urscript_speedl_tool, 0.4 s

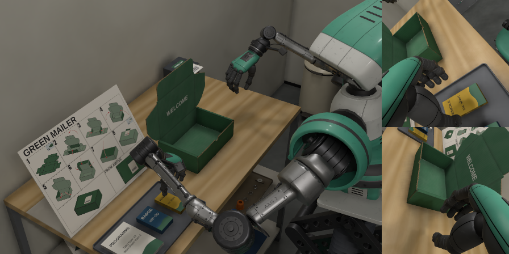R 181 1007 1572, -11 99 -8, -79 -14 -60, 36, tips 15 21 124, 21 72 125, 4 72 125, -12 72 122, -28 75 109. L -62 1061 1115, -1 100 -2, -54 -2 -84, 65, tips 15 -7 124, 21 -86 125, 4 -87 125, -13 -87 122, -27 -89 109. Base. Camera 1954, 0 60 80, 100 1 0

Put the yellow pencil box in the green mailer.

speedl(in_tool([0.000, 0.000, 0.000, 0.00, 0.00, 0.00]), a=5) # right
rq_move(160) # right
set_thumb([0.000, 0.000, 0.000]) # right
set_index([0.000, 0.000, 0.000]) # right
set_middle([0.000, 0.000, 0.000]) # right
set_ring([0.000, 0.000, 0.000]) # right
set_little([0.000, 0.000, 0.000]) # right
speedl(in_tool([-0.012, -0.001, 0.108, 0.07, 0.00, -0.08]), a=5) # left
rq_move(83) # left
set_thumb([0.000, 0.000, 0.000]) # left
set_index([0.000, 0.000, 0.000]) # left
set_middle([0.000, 0.000, 0.000]) # left
set_ring([0.000, 0.000, 0.000]) # left
set_little([0.000, 0.000, 0.000]) # left
set_base([0.000, 0.000, 0.000])
